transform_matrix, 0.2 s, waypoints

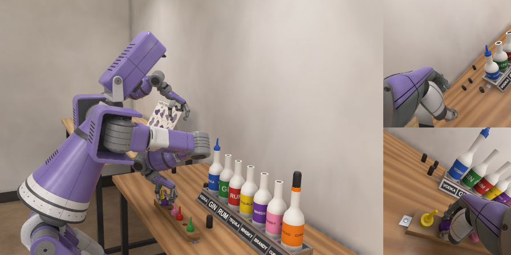R 331 53 43, 0 0 -100, 97 -25 0, 21, tips 15 27 124, 25 62 126, 5 63 125, -10 41 60. L 496 299 364, 0 0 -100, -97 24 0, 52, tips 15 -13 125, 24 -80 125, 6 -80 126, -10 -40 66. Base. Camera -205 -1298 703, 43 88 -22, 90 -43 2
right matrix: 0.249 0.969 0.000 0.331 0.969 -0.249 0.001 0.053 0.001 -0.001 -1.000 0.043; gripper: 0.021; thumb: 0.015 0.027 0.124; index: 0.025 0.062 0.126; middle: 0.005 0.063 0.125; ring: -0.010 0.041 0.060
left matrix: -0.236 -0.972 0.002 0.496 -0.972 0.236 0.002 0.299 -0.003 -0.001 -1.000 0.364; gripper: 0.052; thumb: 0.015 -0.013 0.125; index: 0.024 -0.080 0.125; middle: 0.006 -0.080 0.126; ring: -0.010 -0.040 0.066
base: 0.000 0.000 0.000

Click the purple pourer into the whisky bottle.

right matrix: 0.242 0.970 -0.004 0.331 0.970 -0.242 -0.001 0.053 -0.002 -0.004 -1.000 0.053; gripper: 0.007; thumb: 0.018 0.053 0.116; index: 0.022 0.047 0.121; middle: 0.005 0.052 0.120; ring: -0.010 0.041 0.058
left matrix: -0.237 -0.972 0.002 0.492 -0.972 0.237 0.002 0.290 -0.003 -0.001 -1.000 0.358; gripper: 0.056; thumb: 0.015 -0.011 0.125; index: 0.024 -0.082 0.125; middle: 0.006 -0.082 0.126; ring: -0.010 -0.041 0.065
